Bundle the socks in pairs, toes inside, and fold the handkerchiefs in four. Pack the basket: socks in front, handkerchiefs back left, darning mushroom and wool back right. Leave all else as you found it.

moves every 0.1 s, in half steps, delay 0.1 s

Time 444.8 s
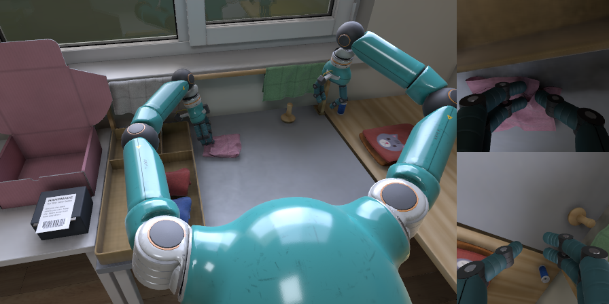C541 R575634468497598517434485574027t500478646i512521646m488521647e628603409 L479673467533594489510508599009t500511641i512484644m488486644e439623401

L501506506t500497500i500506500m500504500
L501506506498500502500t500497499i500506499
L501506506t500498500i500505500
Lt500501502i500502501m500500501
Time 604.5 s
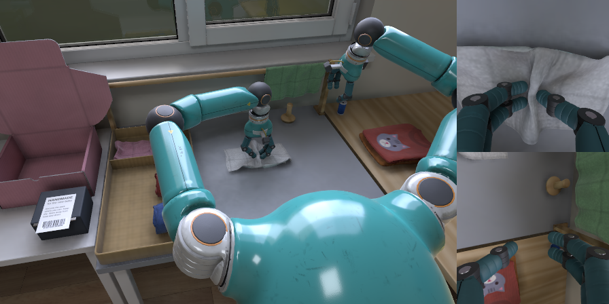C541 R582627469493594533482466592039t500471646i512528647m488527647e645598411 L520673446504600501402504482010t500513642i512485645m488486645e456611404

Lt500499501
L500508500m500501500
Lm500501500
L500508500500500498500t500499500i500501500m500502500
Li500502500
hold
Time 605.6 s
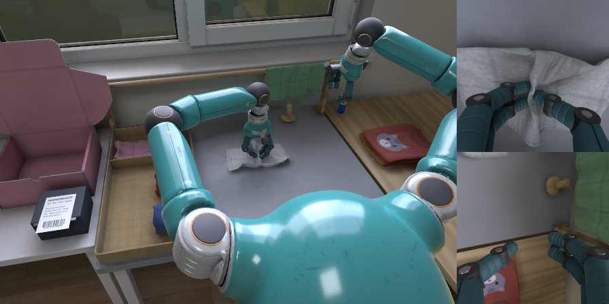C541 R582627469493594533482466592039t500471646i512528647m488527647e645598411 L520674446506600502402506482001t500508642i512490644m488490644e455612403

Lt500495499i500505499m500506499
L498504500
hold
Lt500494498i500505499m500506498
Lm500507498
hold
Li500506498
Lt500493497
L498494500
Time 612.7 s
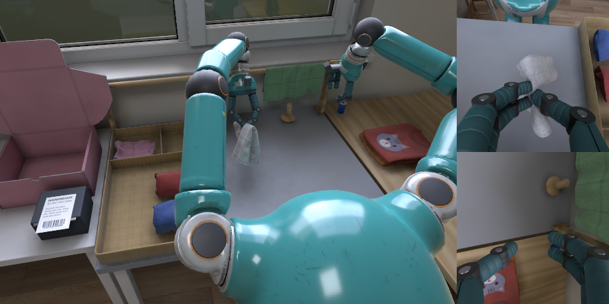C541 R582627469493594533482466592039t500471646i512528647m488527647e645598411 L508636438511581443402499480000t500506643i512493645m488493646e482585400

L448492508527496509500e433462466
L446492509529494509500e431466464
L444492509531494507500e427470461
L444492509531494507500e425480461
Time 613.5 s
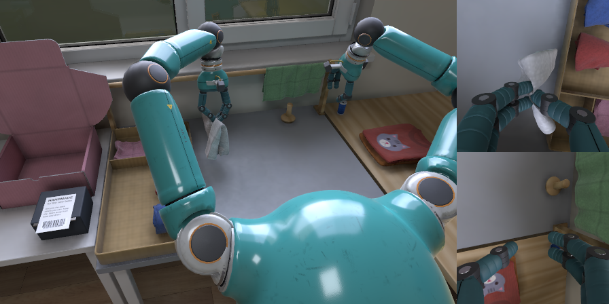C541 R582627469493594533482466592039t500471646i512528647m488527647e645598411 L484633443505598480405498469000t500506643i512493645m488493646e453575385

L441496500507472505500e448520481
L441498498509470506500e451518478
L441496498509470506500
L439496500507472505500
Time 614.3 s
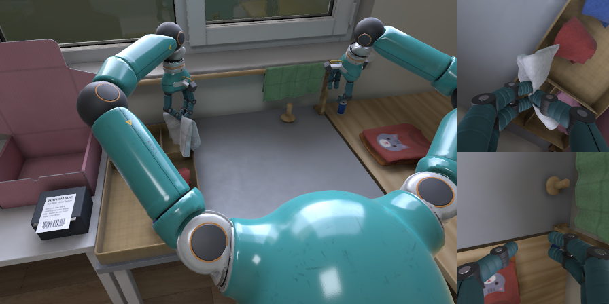C541 R582627469493594533482466592039t500471646i512528647m488527647e645598411 L458631443502600496427499431000t500506643i512493645m488493646e433581375

L464498500506482503500
L482500499
L494500501
hold
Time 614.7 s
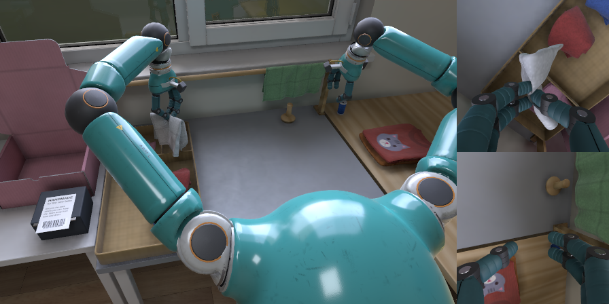C541 R582627469493594533482466592039t500471646i512528647m488527647e645598411 L450631443501600500437500422000t500506643i512493645m488493646e430581372

hold
hold
hold
hold
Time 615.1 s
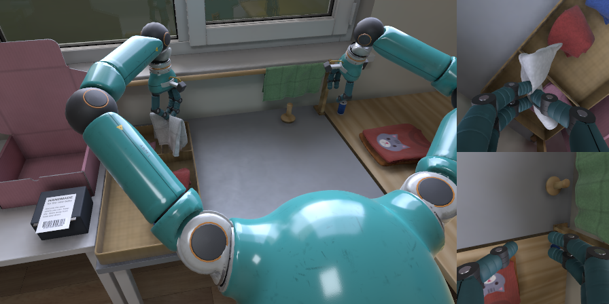C541 R582627469493594533482466592039t500471646i512528647m488527647e645598411 L450631443500600499437500422000t500506643i512493645m488493646e430581372

hold
hold
hold
hold
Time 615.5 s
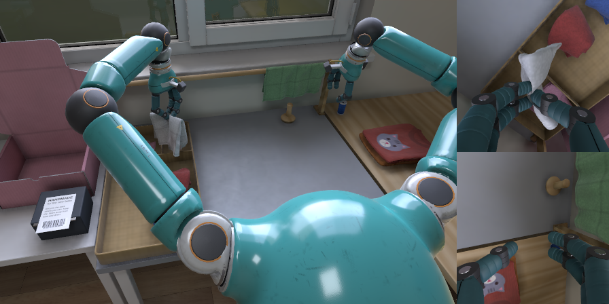C541 R582627469493594533482466592039t500471646i512528647m488527647e645598411 L450631443500600499437500422000t500506643i512493645m488493646e430581372

hold
hold
hold
hold
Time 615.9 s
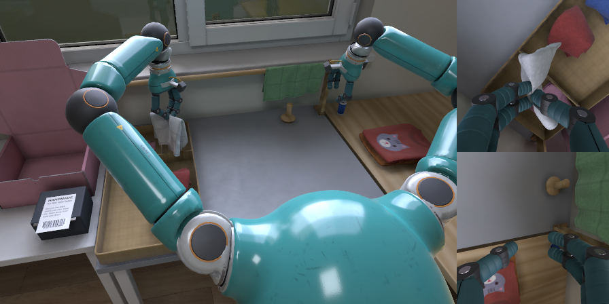C541 R582627469493594533482466592039t500471646i512528647m488527647e645598411 L450631443500600499437500422000t500506643i512493645m488493646e430581372

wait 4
L501504506500506502500
L500508512499516504500
L501512518497524506500
L500514522497528506500
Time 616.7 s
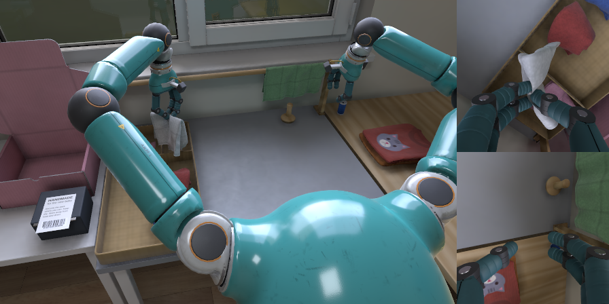C541 R582627469493594533482466592039t500471646i512528647m488527647e645598411 L450632445499600499433499426000t500506643i512493645m488493646e431582373

L500516524497530508500
L500514524497530508500
L500514522495530507500
L498514522495530505500
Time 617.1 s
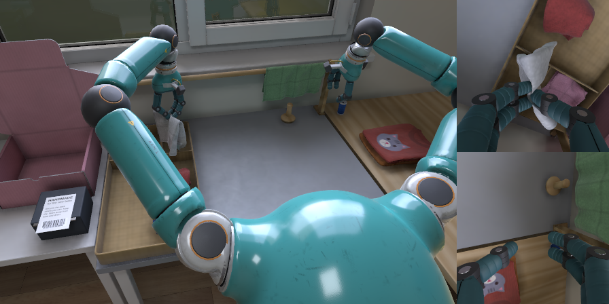C541 R582627469493594533482466592039t500471646i512528647m488527647e645598411 L450635450494600497419493442000t500506643i512493645m488493646e435583379

L500516522497530506500
L500516524497528508500
L500514524497528508500
L498514522497528508500
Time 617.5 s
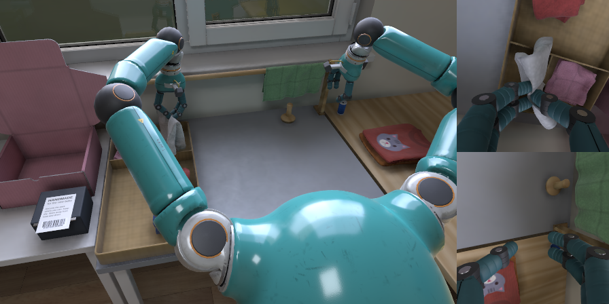C541 R582627469493594533482466592039t500471646i512528647m488527647e645598411 L450638455488599496408487462000t500506643i512493645m488493646e439586385

L493518517497524508500
L490522512496518510500
L483524507498510514500
L477526502497502516500
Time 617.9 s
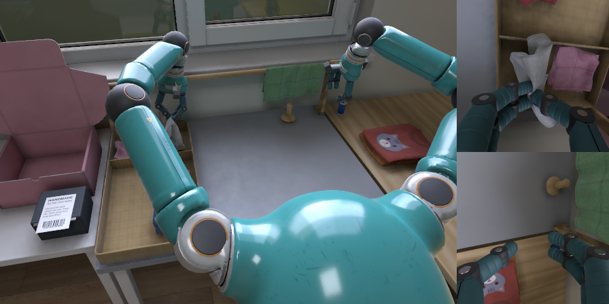C541 R582627469493594533482466592039t500471646i512528647m488527647e645598411 L448642459481598496404481480000t500506643i512493645m488493646e442588388

L474528500497500516500
L474530500498500514500
L472528497498500514500
L472526497498500514500e503502505
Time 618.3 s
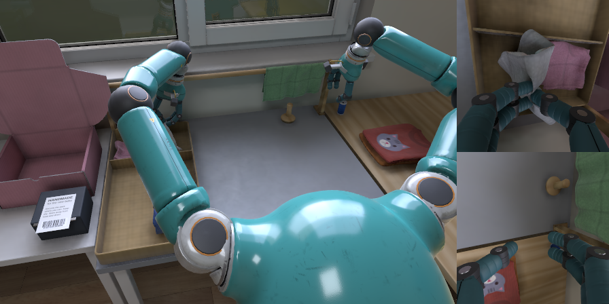C541 R582627469493594533482466592039t500471646i512528647m488527647e645598411 L443648459470595494407470481000t500506643i512493645m488493646e443590390

L470524495498500514500
L470522495498500512500
L466522494496500512500
L468522495496500512500
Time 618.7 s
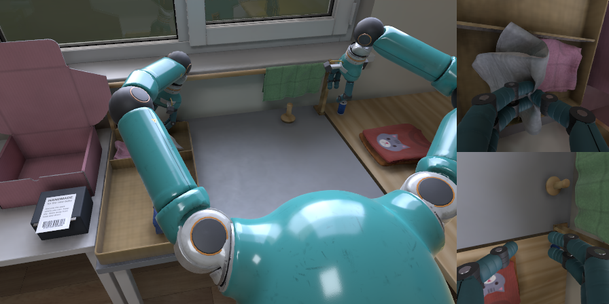C541 R582627469493594533482466592039t500471646i512528647m488527647e645598411 L436653458461592493410460482000t500506643i512493645m488493646e442591390

L474518496498500510500
L482514497499500506500
L490506498
L496502499
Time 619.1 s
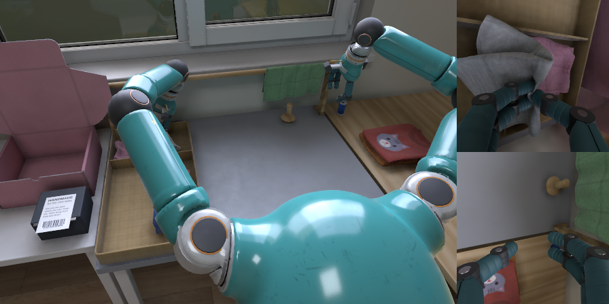C541 R582627469493594533482466592039t500471646i512528647m488527647e645598411 L430657457455589491413454483000t500506643i512493645m488493646e441593390

hold
hold
L506478503501500494500
L512456504504500487500
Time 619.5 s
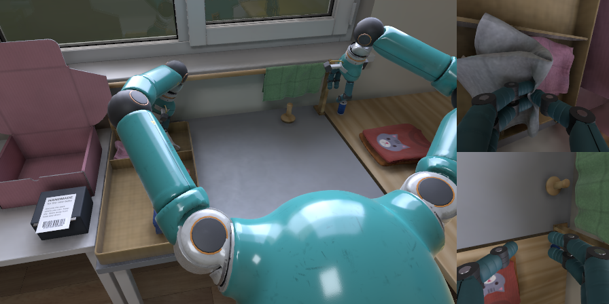C541 R582627469493594533482466592039t500471646i512528647m488527647e645598411 L430658457454589491413454483000t500506643i512493645m488493646e441593390

L519440505505500481500
L527438507504500476500
L539440509504500474500
L549448510504500474500
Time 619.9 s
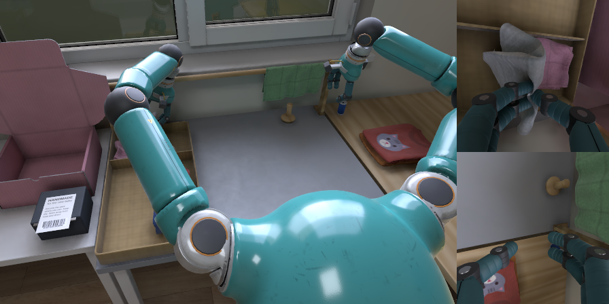C541 R582627469493594533482466592039t500471646i512528647m488527647e645598411 L434646458467594494408466482000t500506643i512493645m488493646e441590388

L557456510504500476500
L563462511504500478500
L567476511503500484500
L571492512502500490500
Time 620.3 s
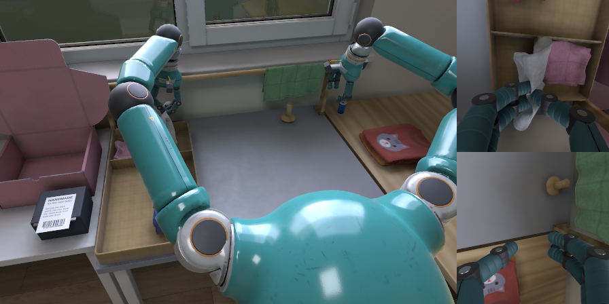C541 R582627469493594533482466592039t500471646i512528647m488527647e645598411 L447636460484599496403484481000t500506643i512493645m488493646e444587389

L575502513501500494500
L577504513501500496500
L577504513503500496500
L575504513503500494500e536496516
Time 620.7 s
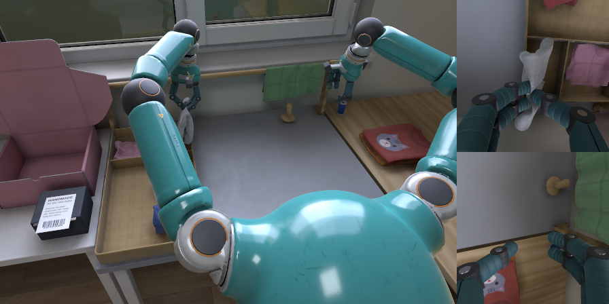C541 R582627469493594533482466592039t500471646i512528647m488527647e645598411 L463635463490599497402489481000t500506643i512493645m488493646e450587393

L575504513501500494500e542498517
L575504513501500494500
L577506513501500494500
L577506513
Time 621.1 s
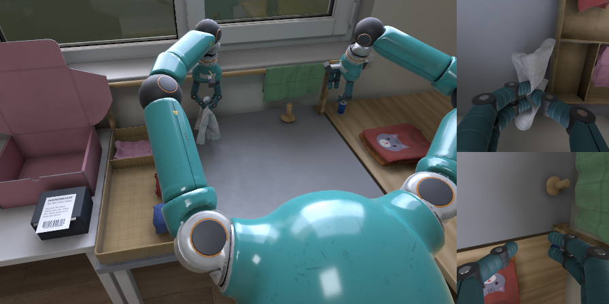C541 R582627469493594533482466592039t500471646i512528647m488527647e645598411 L480636466493600499402493481000t500506643i512493645m488493646e459587396

L575504513501500496500
L575504513501500494500
L575504513501500494500
L575504513503500494500
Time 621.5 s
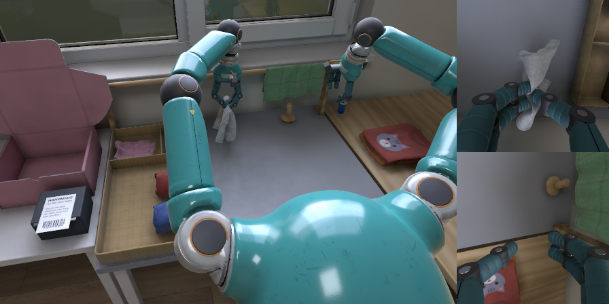C541 R582627469493594533482466592039t500471646i512528647m488527647e645598411 L496637468497600499402497481000t500506643i512493645m488493646e470589400

L563504511
L545504508500500498500
L524502504
L508500501500500498500
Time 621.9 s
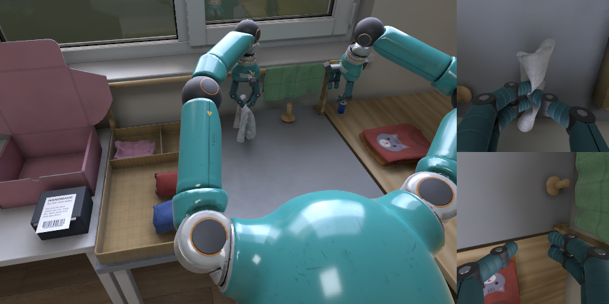C541 R582627469493594533482466592039t500471646i512528647m488527647e645598411 L510638470500600500402500481000t500506643i512493645m488493646e481592403

hold
hold
hold
hold
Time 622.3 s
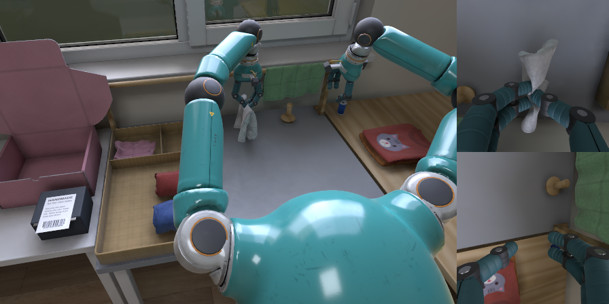C541 R582627469493594533482466592039t500471646i512528647m488527647e645598411 L511638470500600500402500481000t500506643i512493645m488493646e482592403

L508506503500500502500
L517510505
L527516507499500504500
L531518507499500506500
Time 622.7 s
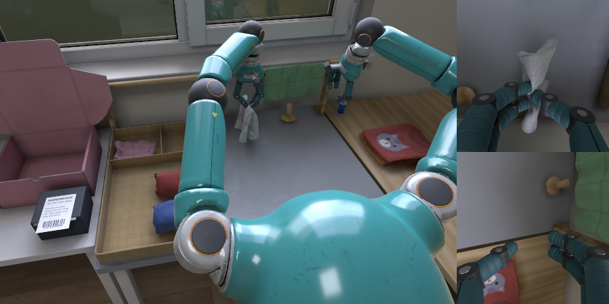C541 R582627469493594533482466592039t500471646i512528647m488527647e645598411 L513639471500600500402500481000t500506643i512493645m488493646e484593403

L533520508499500506500
L529520509499500504500
L517522507499500506500
L503522505499500506500
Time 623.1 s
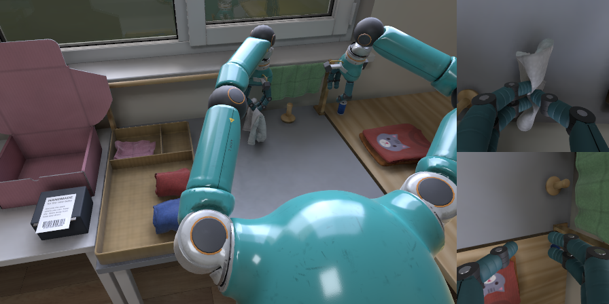C541 R582627469493594533482466592039t500471646i512528647m488527647e645598411 L520644473496600499402496481000t500506643i512493645m488493646e496600405

L489524504499500508500
L477526502499500508500
L472524499499500506500
L466518498499500504500
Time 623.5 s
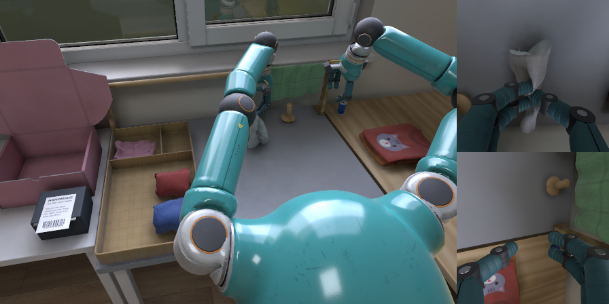C541 R582627469493594533482466592039t500471646i512528647m488527647e645598411 L518649473491600498402490481000t500506643i512493645m488493646e499604405

L466516496
L466514496500500502500
L464514496499500504500
L464516496
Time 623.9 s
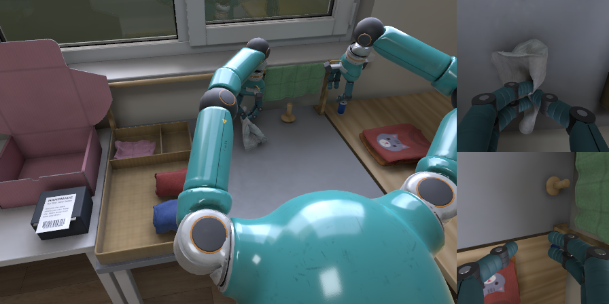C541 R582627469493594533482466592039t500471646i512528647m488527647e645598411 L510653473488599497403488481000t500506643i512493645m488493646e488600406

L466518496500500502500
L468518497500500502500
L470522495499500504500
L470524495499500504500
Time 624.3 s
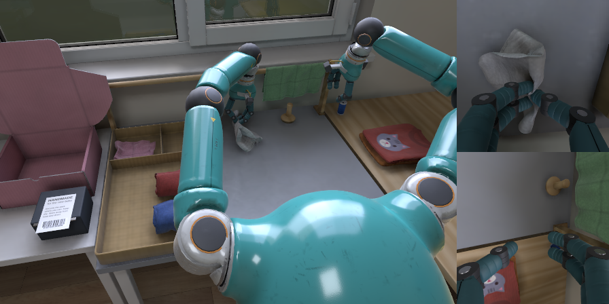C541 R582627469493594533482466592039t500471646i512528647m488527647e645598411 L503656472486599497403486481000t500506643i512493645m488493646e480600406

L470524497499500504500
L470524497499500504500
L470524495499500504500
L470524495499500504500
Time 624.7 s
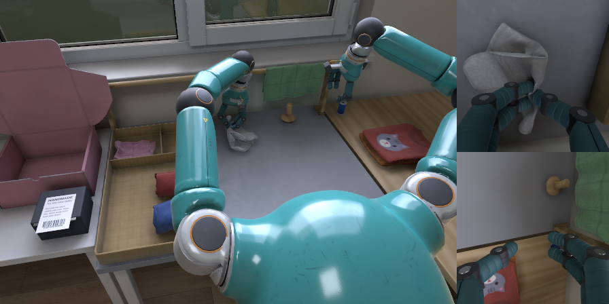C541 R582627469493594533482466592039t500471646i512528647m488527647e645598411 L496662471483598497403483481000t500506643i512493645m488493646e475600405

L470524497499498504500e483500495
L470524495497500504500
L468516495497500506500
L466514494499500506500
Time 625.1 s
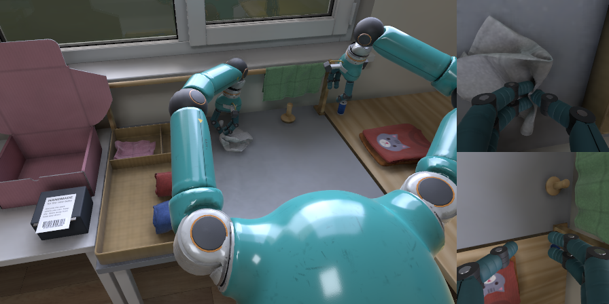C541 R582627469493594533482466592039t500471646i512528647m488527647e645598411 L490667470480598496404480481000t500506643i512493645m488493646e471601405

L464508494499500506500
L464504494499500508500
L463502494498500510500
L464502494499500508500
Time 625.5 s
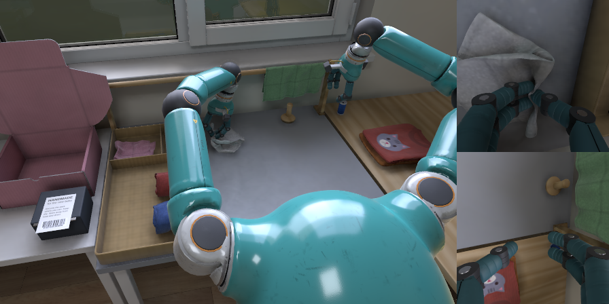C541 R582627469493594533482466592039t500471646i512528647m488527647e645598411 L482669469475597495405475481000t500506643i512493645m488493646e467601404

L470504495499500506500
L476502496499500506500
L488502498
hold
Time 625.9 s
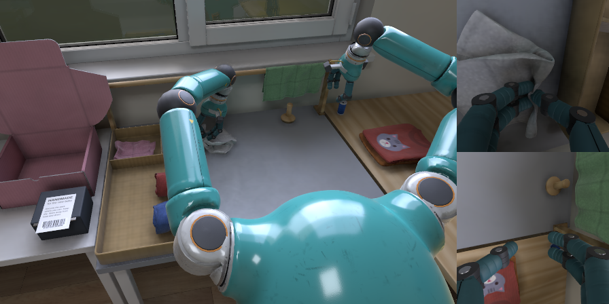C541 R582627469493594533482466592039t500471646i512528647m488527647e645598411 L475670468470595494407470481000t500506643i512493645m488493646e464600404

hold
hold
R482506499498498502500 L500500500500500498500
R462514498495498505500
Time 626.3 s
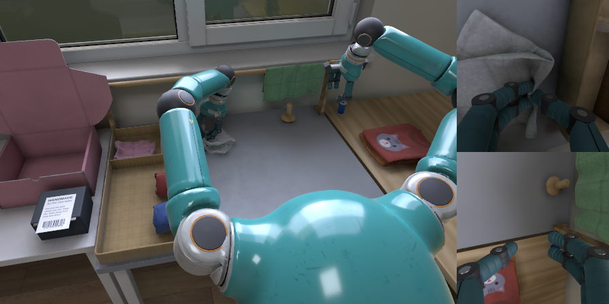C541 R581627469493594533482466592039t500471646i512528647m488527647e645598411 L475670468470595494407469481000t500506643i512493645m488493646e464600404

R448520497491500507500 L498502500501500496500
R440522496488500508500 L498502500501500494500
R436524493488498508500 L498500500501500494500
R436524493490498509500e466506523 L498500500501500494500
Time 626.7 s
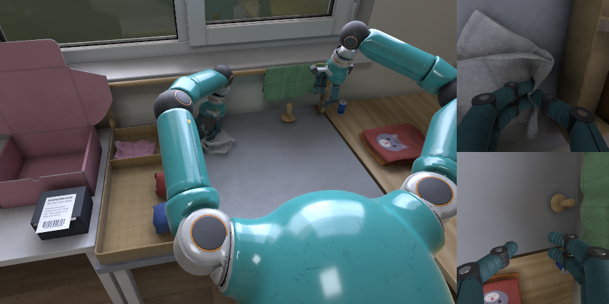C541 R569631468488596526483472595039t500471646i512528647m488527647e639599416 L475670468473596495406473481000t500506643i512493645m488493646e463600403

R436524495490498511500e464506522 L500502500501500494500
R434524495488498510500e462506522 L500502500501500494500
R436524495488500510500
R436524493490500511500 L498500500501500496500
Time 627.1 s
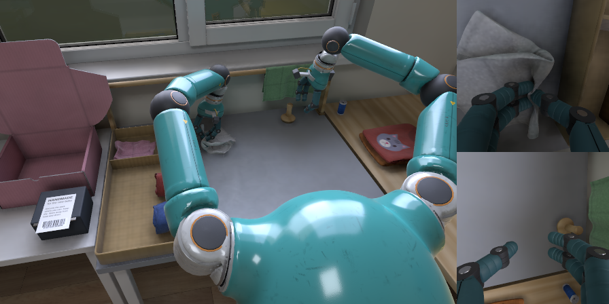C541 R555637466481597518483479596039t500471646i512528647m488527647e631600421 L475670468477597495405477481000t500506643i512493645m488493646e461600402

R436526493490498509500 L500502500501500494500
R436524495488498508500 L500502500501500494500
R434524495488498510500 L498502500501500494500
R436526495490498511500 L498500500501500494500
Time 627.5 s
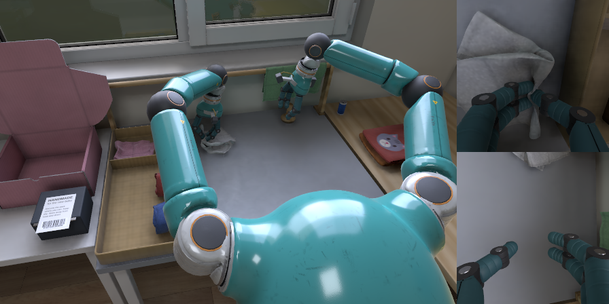C541 R541642465474596509484486598039t500471646i512528647m488527647e622604426 L475670468481598496404480481000t500506643i512493645m488493646e459600402

R438526496492498509500e459512513 L498500500501500494500
R438526496492498509500e457514513 L498502500501500494500
R436526495490496509500e453518512
R436528495490496509500e456522511 L500502500501500496500
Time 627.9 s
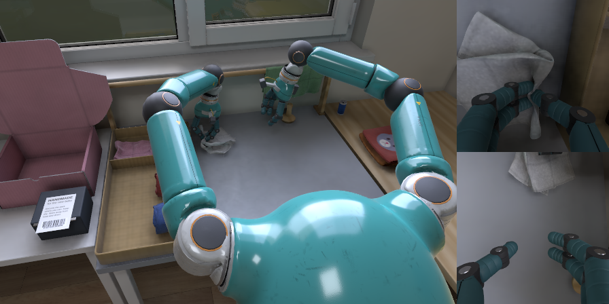C541 R527647464468595502483492598039t500471646i512528647m488527647e612607429 L474671468485599497403485481000t500506643i512493645m488493646e456600401

R436526495490498509500e454520509 L500502500501500494500
R438524496490498509500 L498500500503500494500
R448522495492498509500 L498502500501500496500
R462516498495498507500 L500502500501500496500
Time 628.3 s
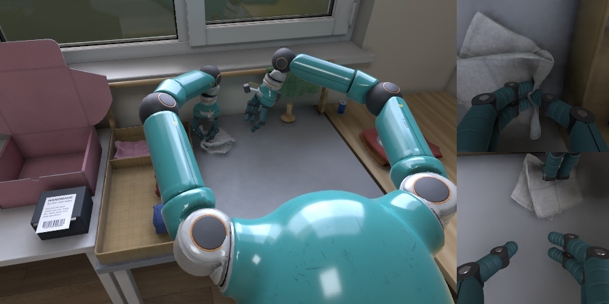C541 R513653462462592494481499598039t500471646i512528647m488527647e601612431 L474671468488599498403488481000t500506643i512493645m488493646e454601400

R482508499
R494502499
hold
hold
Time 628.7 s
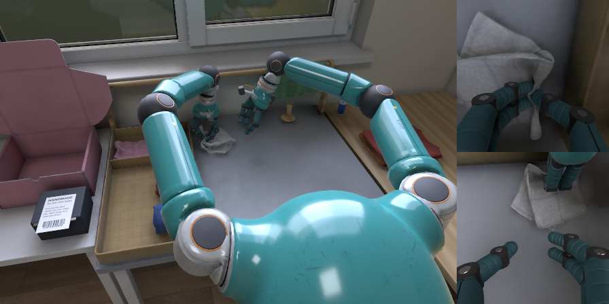C541 R509655462460591492480500598039t500471646i512528647m488527647e598614432 L474671468490599498402490481000t500506643i512493645m488493646e454601400

hold
hold
hold
R502500500
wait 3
R506498499499500504500 L500484498501500496500
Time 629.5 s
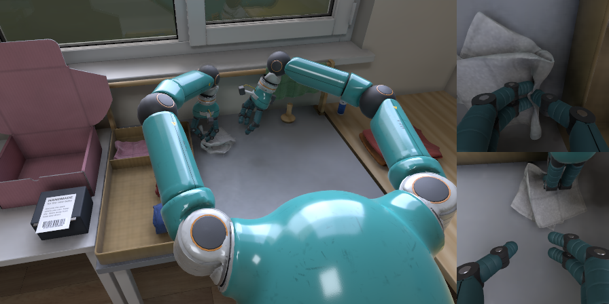C541 R509655462460591492480500598039t500471646i512528647m488527647e598614432 L474671468490599498402490481000t500506643i512493645m488493646e454601400

R514494498499500506500 L503466496501500492500
R523492498498500510500 L505450495504500488500
R527492496496500512500 L507444493504502487500
R529490497496500512500 L508442489502510490500
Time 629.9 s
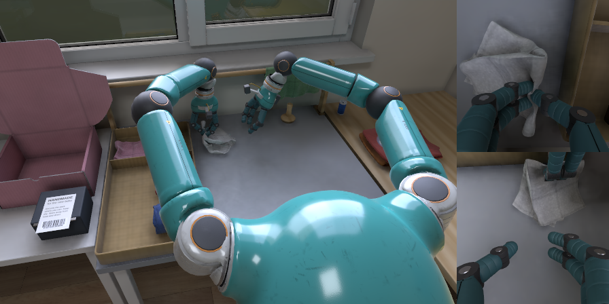C541 R513653462455589492480499598039t500471646i512528647m488527647e603615432 L475663467496600500402496481000t500506643i512493645m488493646e451598398

R527490496498500512500 L510442488499520496500
R525492494498500512500 L513442486498524498500
R523492494496500512500 L513442484500526498500e500470486
R519492495496500513500 L511444484500528500500e503468484
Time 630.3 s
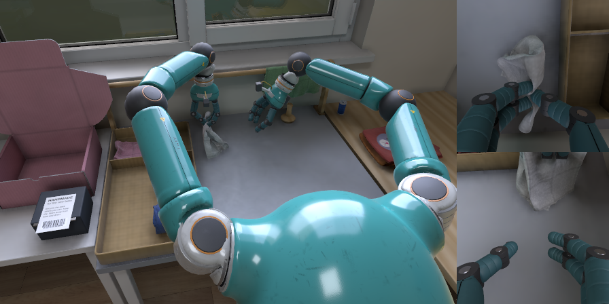C541 R518651461447584490481500598039t500471646i512528647m488527647e612617431 L477650464500600500400500495000t500506643i512493645m488493646e449593395

R515492496498500514500 L511446486500528500500
R511494496498500514500 L511450486498528500500
R507494493495500515500 L508458487498528500500
R505494495495500515500 L508468489500530500500
